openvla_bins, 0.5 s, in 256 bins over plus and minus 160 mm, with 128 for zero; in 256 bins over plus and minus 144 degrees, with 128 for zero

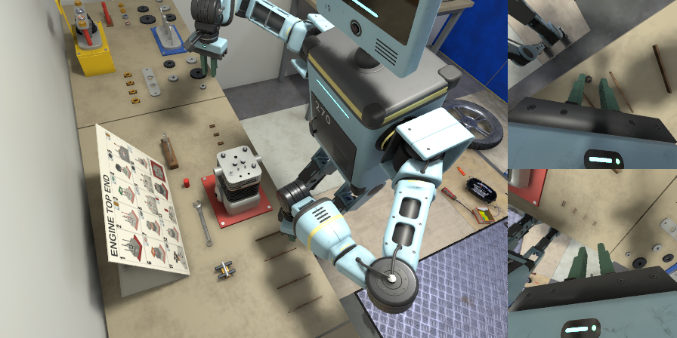R -150 -329 1015, -8 59 80, -93 -34 16, 21. L 129 207 968, 11 65 75, -36 73 -58, 27. Base. Camera 920, 8 -59 -81

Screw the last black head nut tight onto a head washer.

128 128 128 128 128 128 49 129 127 135 129 120 118 62 128 128 128
